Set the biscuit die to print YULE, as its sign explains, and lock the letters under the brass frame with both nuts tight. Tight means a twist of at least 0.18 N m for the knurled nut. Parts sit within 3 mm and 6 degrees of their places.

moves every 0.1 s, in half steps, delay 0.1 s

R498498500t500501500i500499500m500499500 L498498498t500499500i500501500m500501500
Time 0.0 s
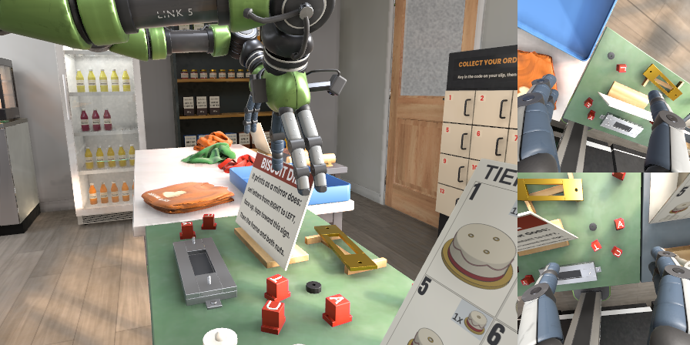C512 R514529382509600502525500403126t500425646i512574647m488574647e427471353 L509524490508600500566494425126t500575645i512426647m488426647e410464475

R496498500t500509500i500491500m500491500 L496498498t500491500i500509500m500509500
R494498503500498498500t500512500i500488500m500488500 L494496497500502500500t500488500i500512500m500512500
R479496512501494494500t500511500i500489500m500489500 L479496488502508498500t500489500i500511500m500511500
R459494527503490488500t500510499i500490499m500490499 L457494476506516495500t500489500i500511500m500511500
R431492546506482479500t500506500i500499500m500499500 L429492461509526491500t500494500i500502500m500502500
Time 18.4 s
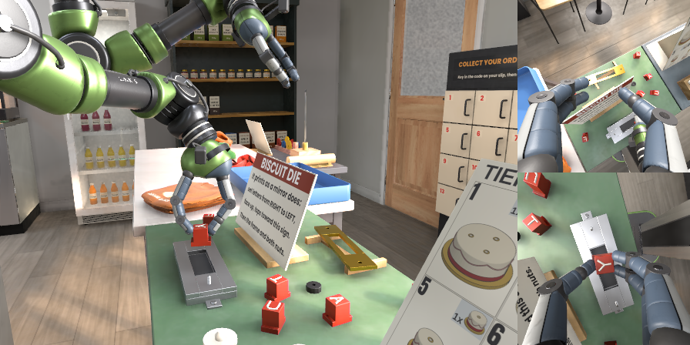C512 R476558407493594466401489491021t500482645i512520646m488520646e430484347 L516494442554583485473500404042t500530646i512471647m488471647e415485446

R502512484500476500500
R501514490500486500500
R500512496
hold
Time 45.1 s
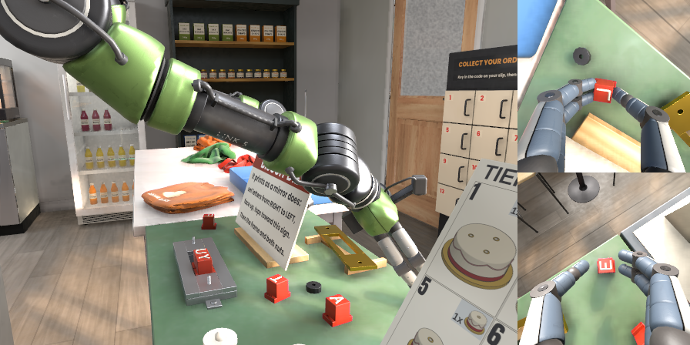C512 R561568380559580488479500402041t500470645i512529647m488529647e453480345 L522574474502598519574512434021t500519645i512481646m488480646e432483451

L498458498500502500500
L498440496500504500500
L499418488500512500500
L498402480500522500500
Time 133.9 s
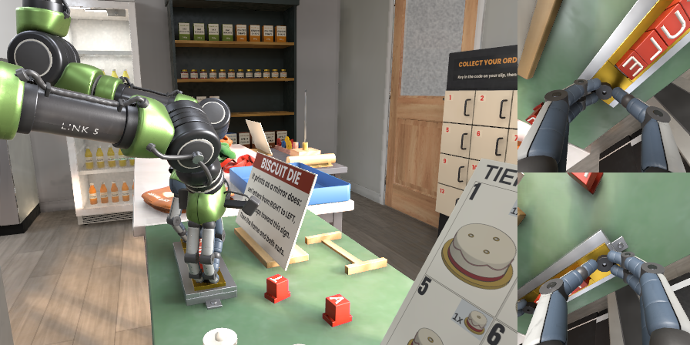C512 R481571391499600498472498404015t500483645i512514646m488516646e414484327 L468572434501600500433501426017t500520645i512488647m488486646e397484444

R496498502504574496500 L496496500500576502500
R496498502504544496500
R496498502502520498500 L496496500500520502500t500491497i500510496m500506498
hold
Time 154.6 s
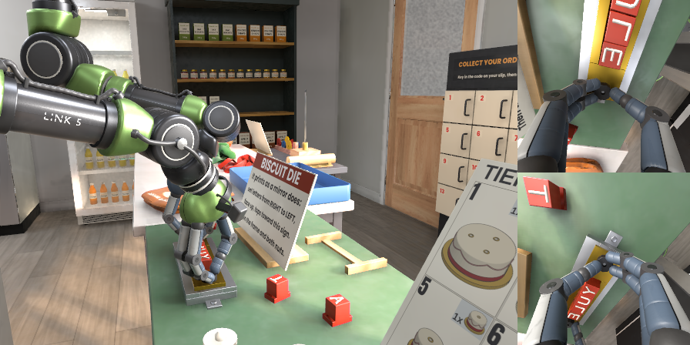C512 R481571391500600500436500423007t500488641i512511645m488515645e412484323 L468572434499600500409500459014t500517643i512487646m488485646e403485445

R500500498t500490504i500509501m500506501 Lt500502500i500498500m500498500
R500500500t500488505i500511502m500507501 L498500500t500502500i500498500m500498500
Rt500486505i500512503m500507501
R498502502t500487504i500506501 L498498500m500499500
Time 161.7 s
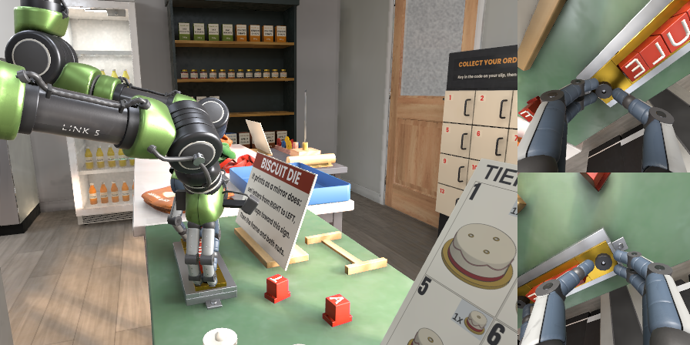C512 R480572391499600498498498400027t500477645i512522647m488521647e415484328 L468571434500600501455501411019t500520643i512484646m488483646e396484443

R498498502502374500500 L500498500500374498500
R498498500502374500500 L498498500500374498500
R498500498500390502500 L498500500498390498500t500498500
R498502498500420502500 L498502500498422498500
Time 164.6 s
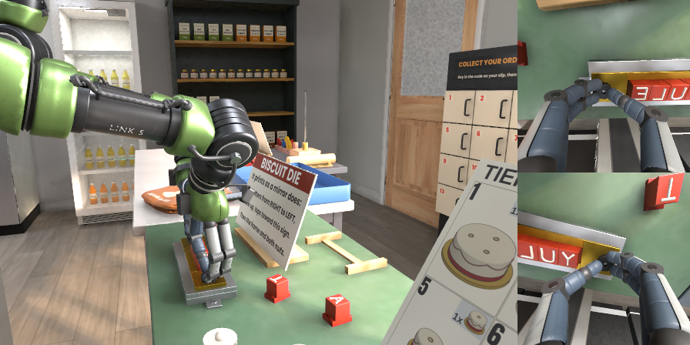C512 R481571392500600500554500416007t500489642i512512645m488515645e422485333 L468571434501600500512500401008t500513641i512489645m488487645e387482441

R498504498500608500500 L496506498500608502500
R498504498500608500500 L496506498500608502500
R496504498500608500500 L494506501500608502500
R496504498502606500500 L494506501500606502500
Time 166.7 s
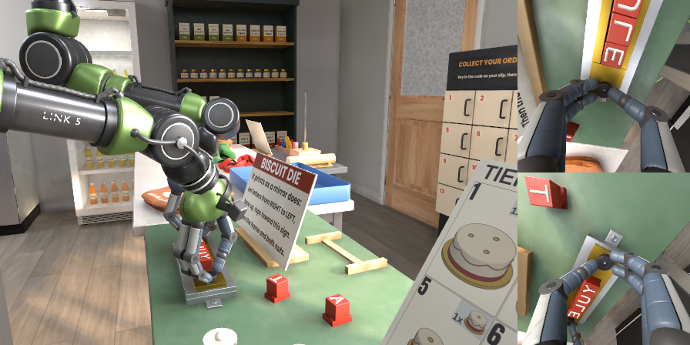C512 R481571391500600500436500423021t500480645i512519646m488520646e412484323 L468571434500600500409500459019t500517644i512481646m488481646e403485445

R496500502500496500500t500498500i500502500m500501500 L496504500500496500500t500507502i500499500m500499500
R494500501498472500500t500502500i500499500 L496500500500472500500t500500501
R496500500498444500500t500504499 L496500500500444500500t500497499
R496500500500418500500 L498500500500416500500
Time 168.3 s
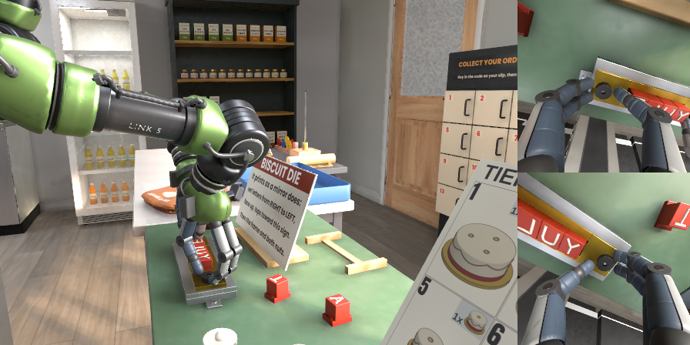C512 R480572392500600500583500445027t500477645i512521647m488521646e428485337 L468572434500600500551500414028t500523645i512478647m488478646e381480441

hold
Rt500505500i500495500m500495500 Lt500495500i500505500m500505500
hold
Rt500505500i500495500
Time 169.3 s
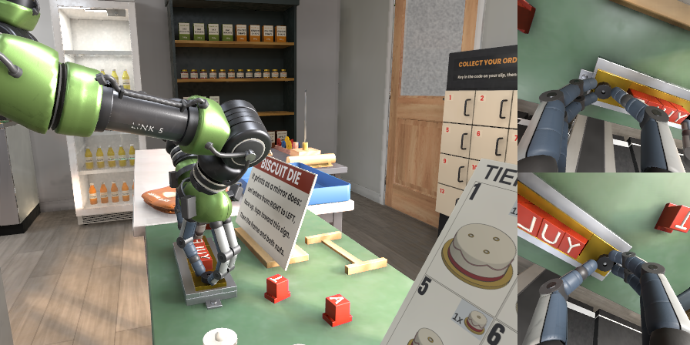C512 R480572392500600500584500446016t500483645i512515647m488517646e428485337 L468572434500600500553500415018t500518645i512482647m488485646e380480442

Rt500524488i500481491m500480491 Li500526488
Lt500476486i500522489m500522489
R498506498498502500500t500520490i500482492m500481492 L498506502500502502500m500523489
R498506498498510500500t500521489i500481491m500480491 L498506500500518502500
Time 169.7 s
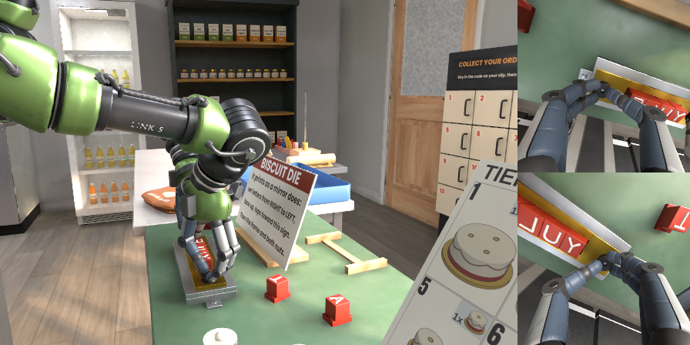C512 R481571392500600501584500446007t500489642i512512645m488515646e428485337 L468571434501600500553499415008t500511641i512487645m488486645e380480442

R498506498500526500500 L498506500502546500500
R498506498500542500500t500522488i500480490m500479490 L498506500502576500500
R498506498500552500500 L498506500500594500500
R498506498500558500500t500523487i500479490m500478490 L498506500500604502500
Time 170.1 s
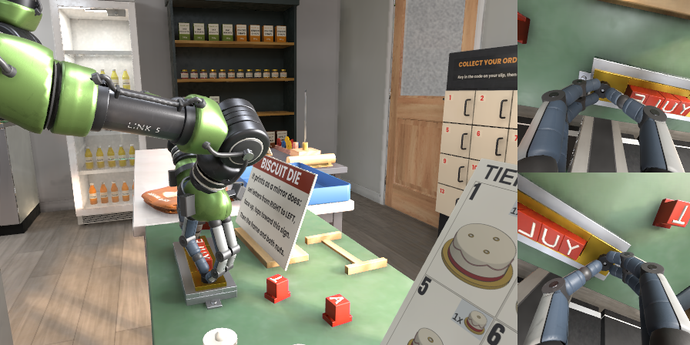C512 R481571392500600500579500438007t500489642i512512645m488515646e427485336 L468571434501600500537500407008t500511641i512487645m488486645e382481441

R498506498500560500500t500524486i500479489 L498506502500606502500
R498506498500562500500t500525486i500478489m500477489 L498506502500608500500
R498506498498562500500 L498506502500608500500
R498506498498562502500t500525485i500477488m500475488 L498506502500608500500
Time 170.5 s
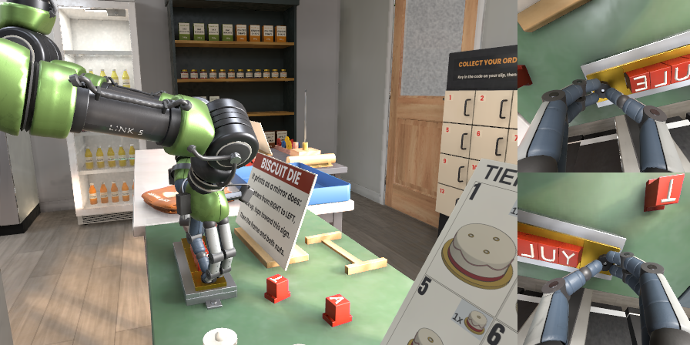C512 R481571392500600501557500418007t500489642i512512645m488515646e423485334 L468571434500600500484500401008t500511641i512487645m488486645e391483442

R496506498498562502500 L498506502500608502500
R496506496500562502500 L498506502500608502500
R494506497500562500500 L498506502500608502500
R494506497500554500500 L498506502500594500500
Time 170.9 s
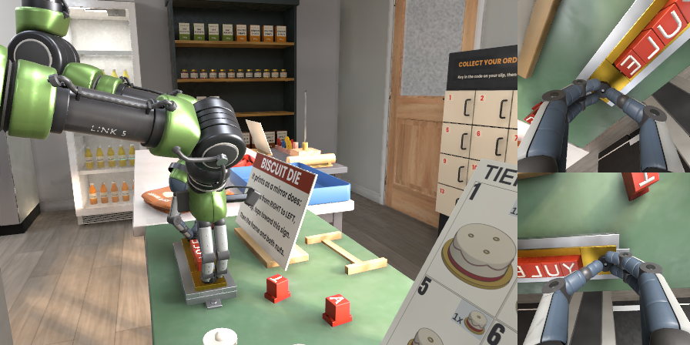C512 R481571392500600500530500404006t500490641i512510646m488516646e419485331 L468571434500600500434500425008t500511641i512487645m488486645e399484444

R494506497500538500500 L498506502500564500500
hold
hold
hold
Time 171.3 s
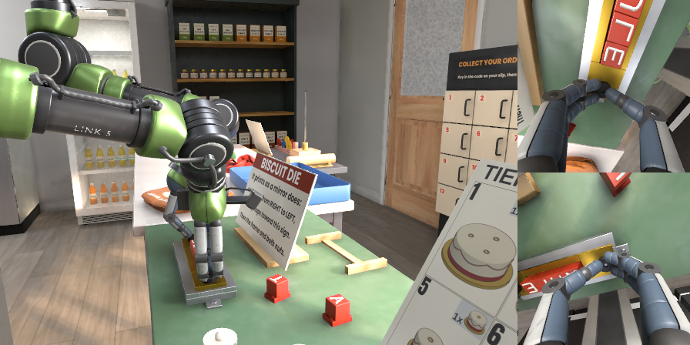C512 R482571392500600501508501400005t500490642i512508645m488516646e416485329 L467571434500600500410500456008t500511641i512487645m488486645e403485445

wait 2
R494504499t500523487i500483490m500476489 L498504502t500477488i500520491m500520491
R496502498t500511495i500494495m500486495 L498502502t500488495i500510496m500511496
R498500498t500495502i500507500m500499499 L498500502t500504502i500497500m500498500
Rt500488504i500513502m500505501 Lt500511504i500491502m500492502
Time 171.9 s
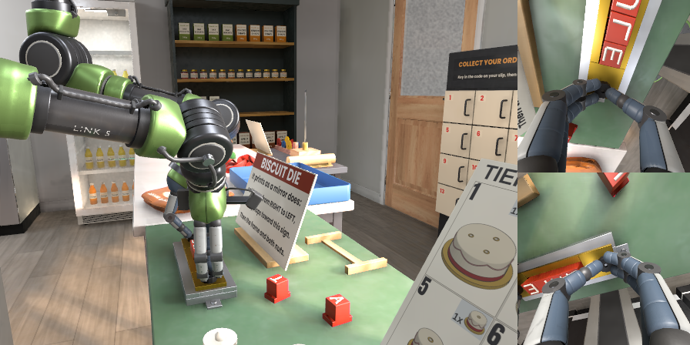C512 R482571392500600501507501400005t500490642i512508645m488516646e416485329 L467571434500600500409500458008t500512642i512487645m488486645e403485445

R498500500t500486504i500516503m500506501 L498500500t500512504i500490502m500491502
Rt500485504i500511502m500507502 Lt500514504i500491502m500492502
R496500500t500494501i500504500m500504501 L496504500t500513503i500497500m500497500
R492502499500498500500t500499500m500501500 L498502500500494500500t500504501
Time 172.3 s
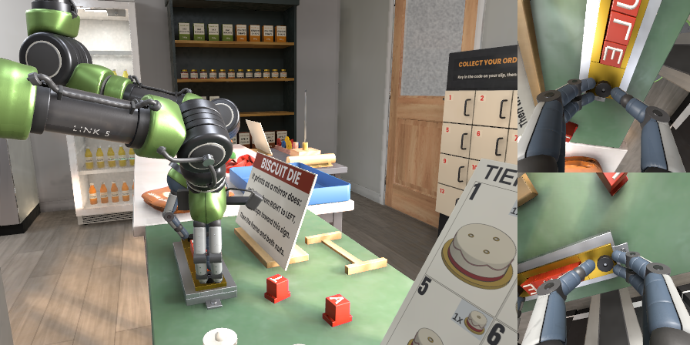C512 R482571392500600500506500400024t500479645i512520646m488520646e416485329 L468571434500600500409500458022t500519644i512480646m488480647e403485445

R492502499500480500500t500502500i500499500m500499500 L498500500500464500500t500499500
R494502499500460500500t500502500 L500500500502428500500t500496499
R496500498500444500500 L500500500502398500500
R496500498500436500500 L500500498500382500500
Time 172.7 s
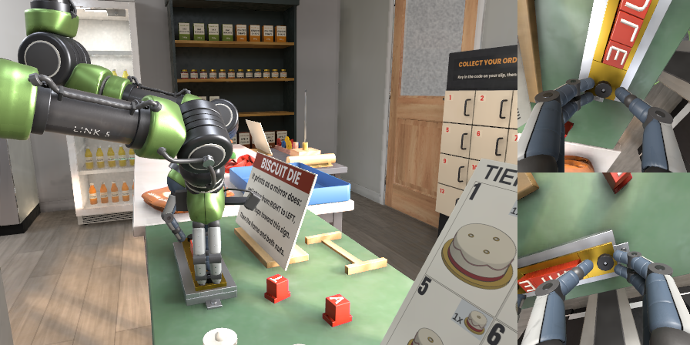C512 R481571392500600500514500401028t500476646i512522646m488522647e416485329 L467571434500600500416500446029t500525646i512478646m488478646e402485445

R498498500500432500500 L498500498500376500500t500499500
R498500500500430500500 L498498498500376500500
R498498500500430500500 L498498498500374500500
R498500498500432500500 L498498498500374498500
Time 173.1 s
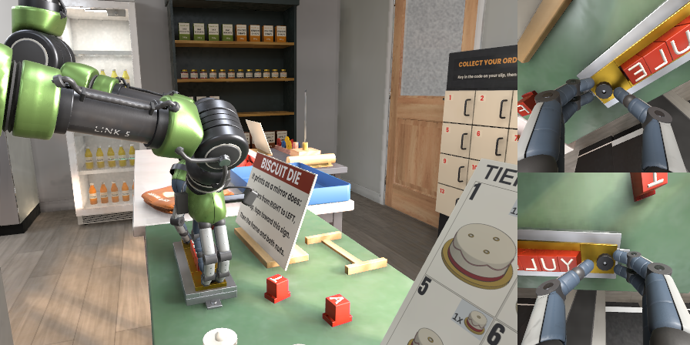C512 R481571392500600500547500412027t500477646i512521647m488522647e421485332 L468571434500600501464501407027t500523645i512478646m488478646e394484443

R498498498500432500500 L498498500500374498500
R498500498500434500500 L498498500500380498500
R498500500500448500500 L500500500498408498500
R498504500498466500500 L500504498498442498500
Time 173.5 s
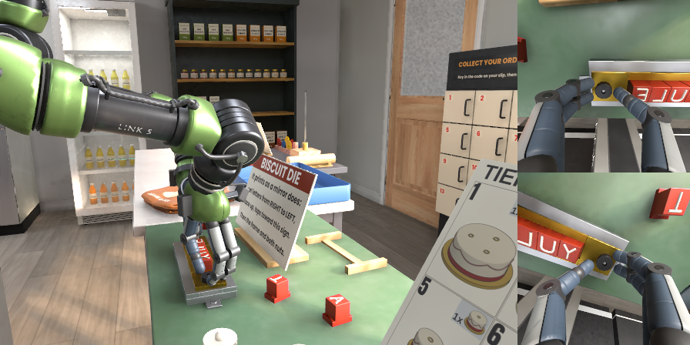C512 R481571392501600501575500434027t500477646i512521647m488522647e426485336 L468571434499600501529501404027t500523645i512478646m488478646e384481441

R498504500498482502500
hold
hold
R498500498500500500500t500505500i500496500m500495500 Lt500496500i500503500m500504500
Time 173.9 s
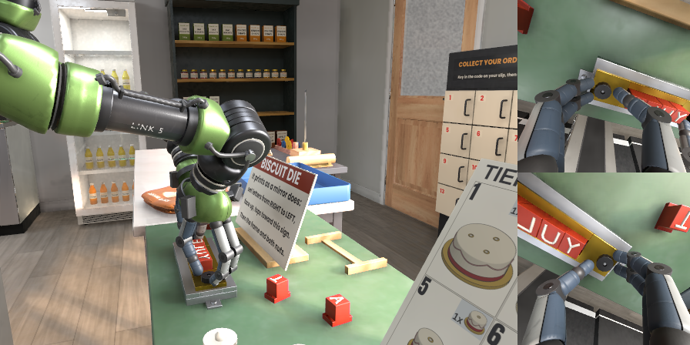C512 R480572392500600500584500446027t500477646i512521647m488522647e428485337 L468572434500600499552500415027t500522645i512478646m488478646e381480442

Rt500506500i500495500 Lt500495500i500504500
Rm500494500 Lm500504500
R500500500t500506500i500495500m500494500 Lt500495500i500504500m500504500
Rt500502500i500499500m500499500 Lt500501500i500504500m500499500
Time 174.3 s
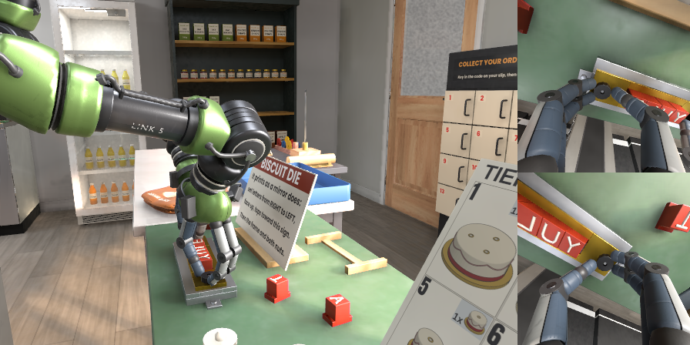C512 R480572392500600500584500446019t500481646i512518647m488518647e428485337 L468572434500600499552500415021t500519645i512482646m488481646e381480442

Rt500514494i500490496m500490496 Lt500501500i500504500
Rt500526486i500480491m500480490 Li500501500m500499500
Rt500534479i500473487m500472486 Lt500486495i500508497m500510497
Ri500475488 L498502500t500473487i500517492m500520492
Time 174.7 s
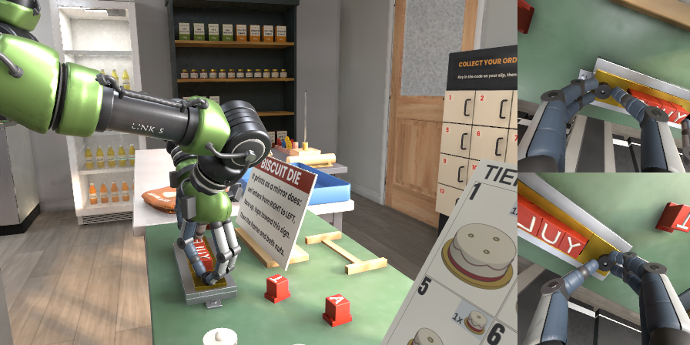C512 R480572392500600500584500446014t500485645i512515646m488516646e428485337 L468572434500600500552500415020t500519645i512484646m488481646e380480442

Rt500531482 Lt500469483i500521490m500523490
Rt500526485 Lt500468482i500522489m500524489
Lt500469482i500523489m500525488
Li500524489m500526488
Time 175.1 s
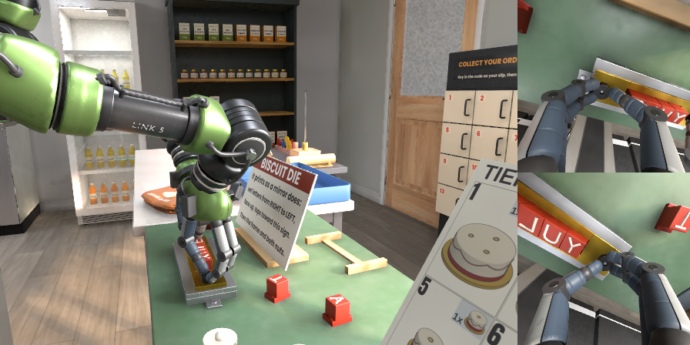C512 R480571392500600500584501446007t500490642i512513645m488515646e428485337 L468572434500600499553499415013t500515644i512486645m488483646e381480442

Lt500470483
R500504498500508500500 L496504500502508502500i500522489
R500504498500538500500 L496504500502538502500
R500504498500570500500 L496506500502572502500
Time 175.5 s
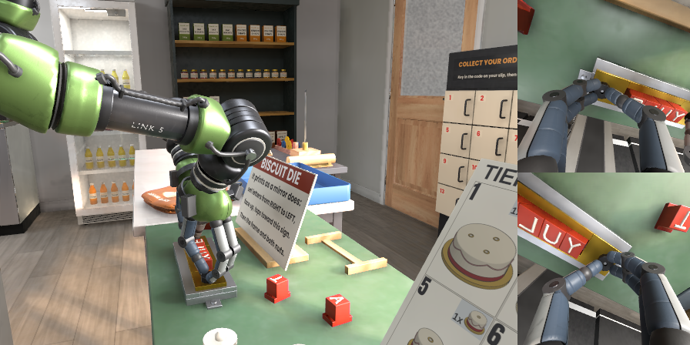C512 R480571392500600501583501445007t500490642i512513645m488515646e428485337 L468571434501600500551499414008t500511642i512488645m488484646e380480441

R500504498498598498500 L494506501500598500500
R498506498498612500500 L494506501500612500500
R498506496498618500500 L494506501500618500500
R496508496500616500500 L494506501500614502500
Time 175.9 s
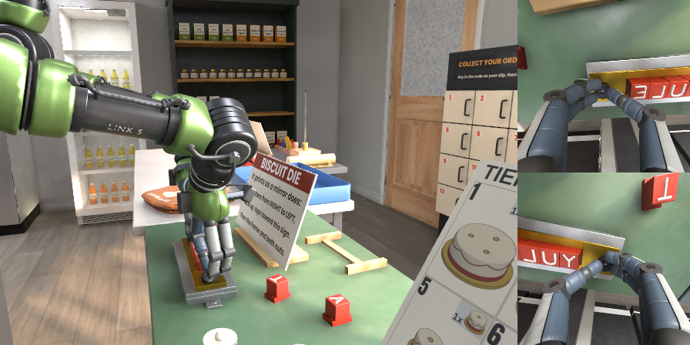C512 R481571392500600500550500413006t500490642i512509645m488516646e423485334 L468571434501600500506500400008t500511642i512488645m488485645e386482441

R493508495500588500500 L494506501500586502500
Ri500488493
R494508497502524500500i500496498 L494506503500526502500
hold
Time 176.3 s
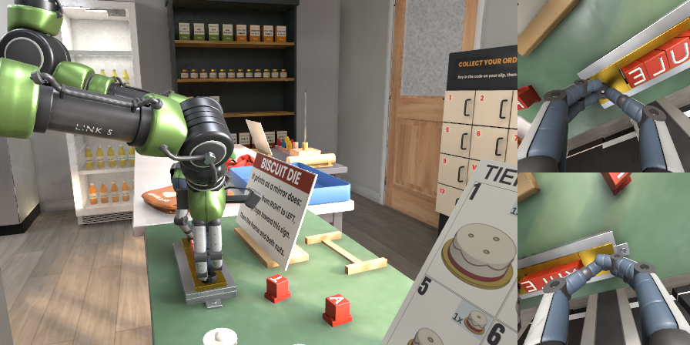C512 R481571392500600500509500400000t500490642i512497638m488516646e416485329 L468571434501600500465500406007t500511642i512489645m488485645e394484443

hold
hold
Rt500525485m500474488 Lt500474485m500523490
Rt500516491i500503501m500481492 Lt500482491i500512494m500515494
Rt500498500i500517506m500497499 Lt500500499i500498499m500501499
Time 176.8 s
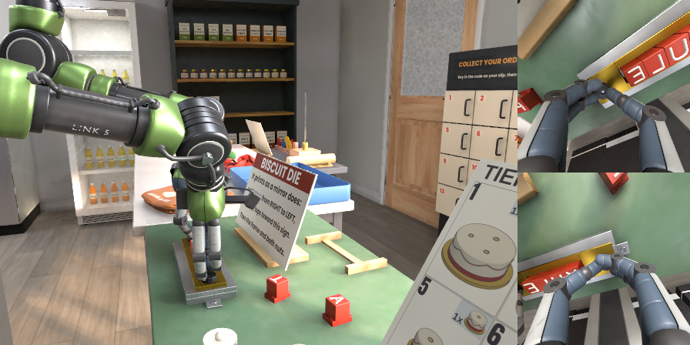C512 R481571392500600500506500400000t500490642i512497639m488516646e416485329 L468571434501600499462500408007t500511642i512489645m488486645e395484443

Rt500485503i500526508m500508501 Lt500513503i500487502m500491502
Rt500482504i500524507m500510502 Lt500516504i500485503m500489502
Rt500480504i500520505m500511502 Lt500518504i500484503m500488502
Rt500492501i500522505m500508501 Lt500519505i500493501m500494501
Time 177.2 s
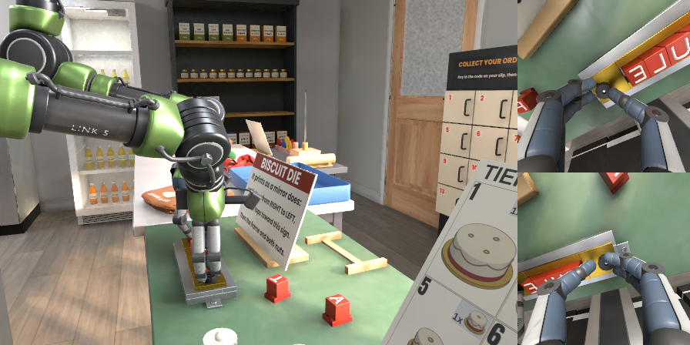C512 R481571392500600500506500400021t500477645i512510642m488522646e416485329 L468571434500600499461500408022t500517643i512478646m488478646e395484443

Ri500524506m500502500 Lt500510502i500498500m500498500
Ri500525506 Lt500501500
Rt500497501i500526506m500498500 Lt500499500m500501500
Ri500520505 Lt500496499i500502500m500503500
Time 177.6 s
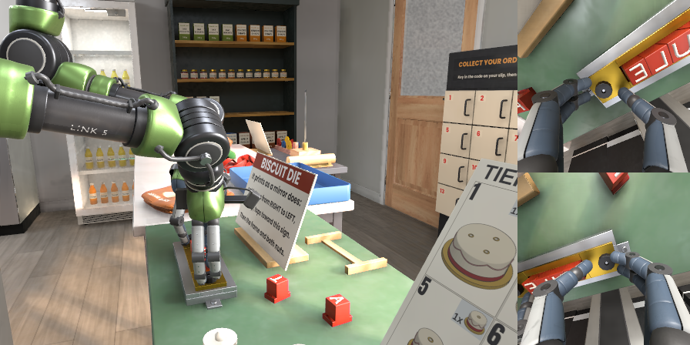C512 R481571392500600500506500400033t500475645i512526646m488526647e415485329 L467572434500600500461500408038t500529646i512475647m488474647e395484443

Ri500498500 Lt500493498i500505499m500505499
R498500500t500497501i500490499 L500500500t500490497i500507498m500507498
Rt500497501i500489499 L498498500t500500501i500499500m500499500
R498496500t500496501i500493499 L498494500t500503501
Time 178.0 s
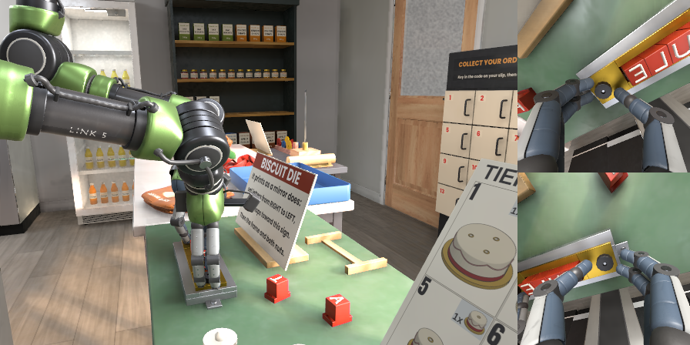C512 R481571392500600501506501400035t500475645i512530647m488525647e415485329 L468572434500600500461500408026t500522644i512479646m488479646e395484443

R498488500 L498488500i500496501
R496478500t500492501i500502500m500504500 L498478500500498500500t500505500i500495500m500495500
R490458501500500496500t500483500i500512500m500512500 L500460498500494498500t500512500i500488500m500488500
R480438498501500490500t500481499m500513500 L499442494500490498500t500513500i500487500m500486500
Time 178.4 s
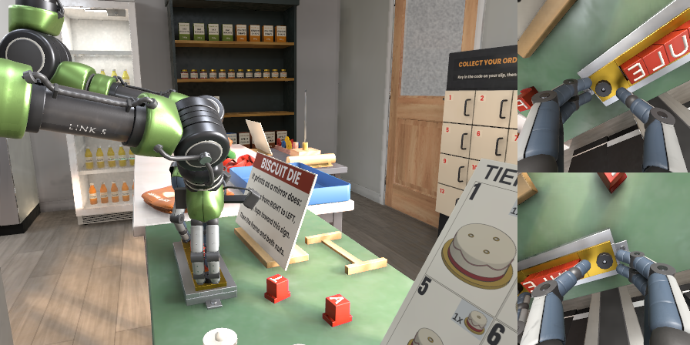C512 R481570392500600500506500400038t500471646i512526647m488526647e415485328 L468570434500600500461500408036t500527645i512474646m488475646e394484443

R461416496502500480500t500481499 L501426488499480494500m500489500
R439400493501500468500t500491499 L498416484497470490500
R423388490502500460500t500503500 L496416482497460486500
R412384487503500453500t500507501 L494420485497454486500
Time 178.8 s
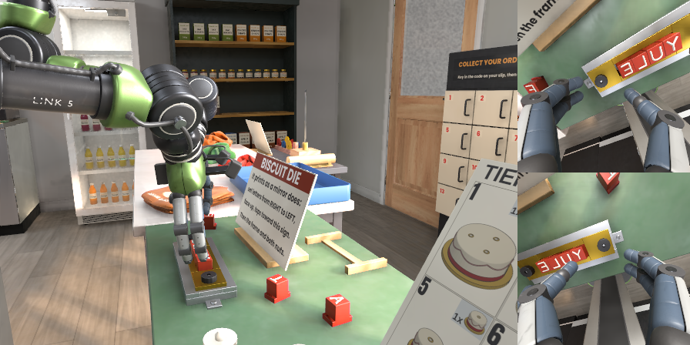C512 R475557391511599500506500400067t500453645i512537647m488538647e407483321 L468559432503600499472500404059t500539645i512463646m488463647e389483443

R416390487503500455500i500501500 L493428489498450484500
R428402490504500459500t500504500 L493434495498448484500
R449428495505500471500 L494434505500450484500
R470454499504500481500 L500432514500454484500
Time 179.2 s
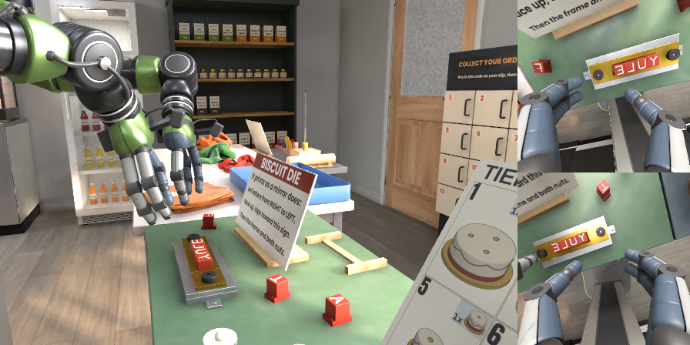C512 R463541389534594501505499400060t500460646i512538647m488538647e402476300 L467547431512599500498501400060t500539645i512462646m488462646e378479442

L500438518500462486500
R494490501 L502448518501472488500
L500466514501482492500
hold
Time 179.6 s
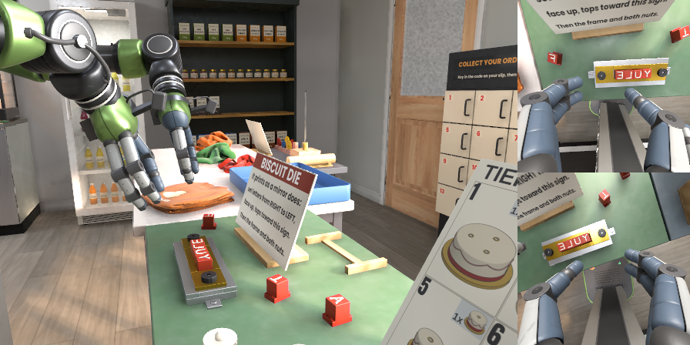C512 R461537389539592502505500400059t500461646i512538647m488538647e406473292 L467539433518598503516500401060t500539645i512462646m488462646e369475441

hold
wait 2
L500500500
hold
L500500500
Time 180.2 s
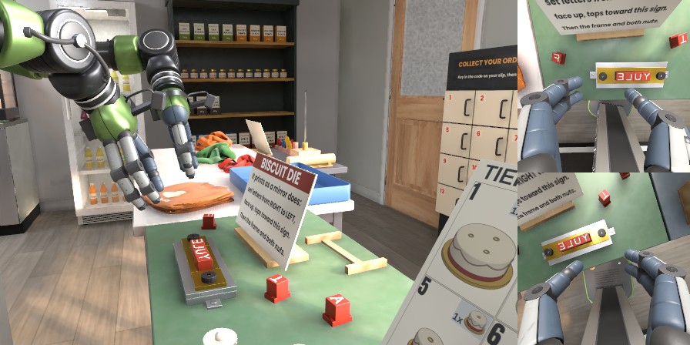C512 R461537389539592502505500400059t500461646i512538647m488538647e406473292 L467537434519598504520500402060t500539645i512462646m488462646e367474440

R500502500 L502502500
hold
hold
L500500500
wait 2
R500500502500498500500t500508500i500491500m500491500 L500502500t500492500i500508500m500508500
R502504502500496502500t500512500i500488500m500488500 L500508500498498502500t500488500i500512500m500512500
